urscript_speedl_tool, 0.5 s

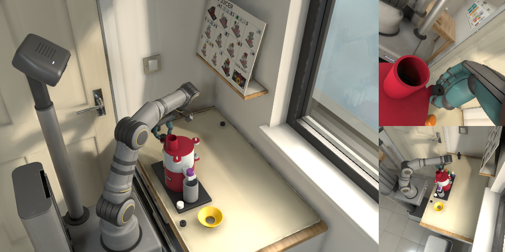R -108 941 1125, 0 100 0, -99 0 -14, 23, tips 12 21 104, 18 56 105, 3 57 105. Base. Camera 1177, 0 62 78, 100 0 0

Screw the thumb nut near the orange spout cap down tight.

speedl(in_tool([-0.001, 0.003, 0.001, 0.01, 0.00, 2.16]), a=5)
rq_move(241)
set_thumb([0.001, 0.012, -0.002])
set_index([0.001, -0.009, -0.001])
set_middle([0.000, -0.006, -0.002])
set_base([0.000, 0.000, 0.000])
